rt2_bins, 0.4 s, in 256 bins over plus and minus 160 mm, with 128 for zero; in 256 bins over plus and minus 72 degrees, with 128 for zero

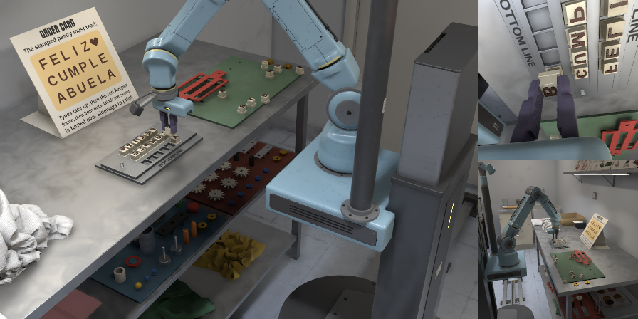R 481 218 923, 1 0 -100, 100 1 1, 17. Base. Camera -457 1304 1739, 46 -70 -55, -84 -54 -1

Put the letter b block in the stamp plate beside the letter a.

0 127 133 113 128 128 128 220 128 128 128
